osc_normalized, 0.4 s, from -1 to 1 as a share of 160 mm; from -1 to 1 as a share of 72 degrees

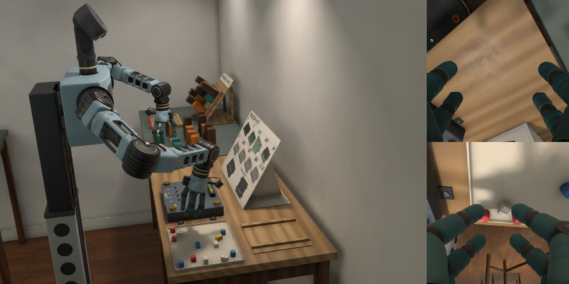R 351 -273 90, -32 -4 -95, 12 -99 0, 26, tips 18 -21 131, 19 21 131, -19 21 131, -19 -21 131. L 329 332 156, 0 0 -100, 60 80 0, 80, tips 19 48 131, 19 -48 131, -19 -47 131, -19 47 131. Base. Camera 181 -1826 902, 16 93 -34, 98 -18 -4

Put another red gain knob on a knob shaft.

[-0.097, -0.605, -0.024, 0.004, 0.006, -0.407, 0.55, 0.000, 0.000, 0.000, 0.000, 0.000, 0.000, 0.000, 0.000, 0.000, 0.000, 0.000, 0.000, 0.000, -0.002, 0.001, 0.000, 0.000, 0.000, -0.44, 0.000, 0.000, 0.000, 0.000, 0.000, 0.000, 0.000, 0.000, 0.000, 0.000, 0.000, 0.000, 0.000, 0.000, 0.000]
